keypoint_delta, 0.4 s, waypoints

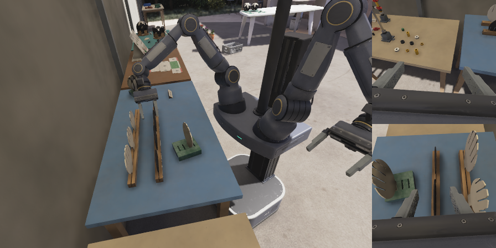R -209 496 728, 16 74 -65, -97 0 -24, 58. L 395 448 373, -79 47 -38, -37 13 92, 110. Base. Camera 694, -4 61 79, 100 7 0

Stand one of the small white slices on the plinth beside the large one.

R419511504490500491488500502 L499500500 B500500500
